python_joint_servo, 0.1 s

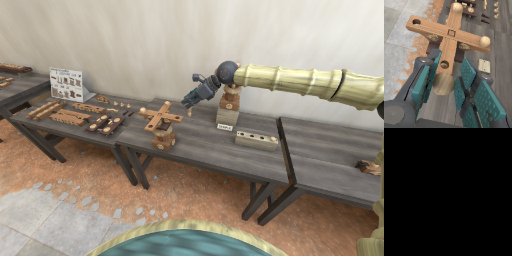R joints 105 33 81 105 114 41 -16, 728 130 355, 11 71 -70, 99 -15 0, 30. Torso joints 653. Base. Head 9 43. Camera 132 14 735, 73 12 -68, 16 -99 0
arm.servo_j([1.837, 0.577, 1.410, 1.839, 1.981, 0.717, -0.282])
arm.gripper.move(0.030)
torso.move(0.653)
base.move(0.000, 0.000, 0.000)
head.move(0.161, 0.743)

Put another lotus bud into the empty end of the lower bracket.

arm.servo_j([1.819, 0.552, 1.418, 1.827, 1.987, 0.710, -0.302])
arm.gripper.move(0.000)
head.move(0.159, 0.743)
